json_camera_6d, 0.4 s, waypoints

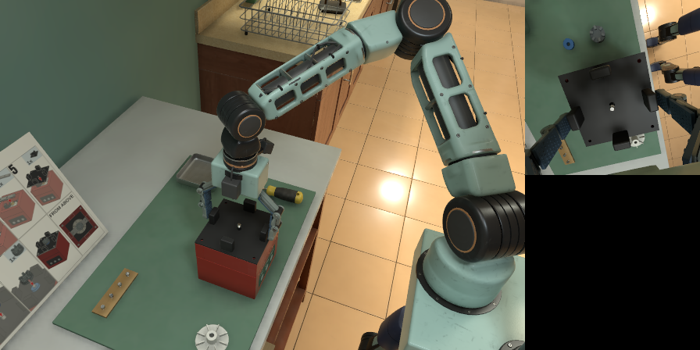R -50 107 926, -5 74 67, 93 28 -24, 137. Base. Camera 855, 5 -74 -67
{"arm": {"position": [-0.050, 0.107, 0.926], "rotation": [0.367, -0.610, 0.703, 0.929, 0.278, -0.244], "gripper": 0.137}, "base": [0.000, 0.000, 0.000]}

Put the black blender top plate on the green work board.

{"arm": {"position": [-0.049, 0.107, 0.926], "rotation": [0.364, -0.611, 0.703, 0.930, 0.276, -0.242], "gripper": 0.121}, "base": [0.000, 0.000, 0.000]}
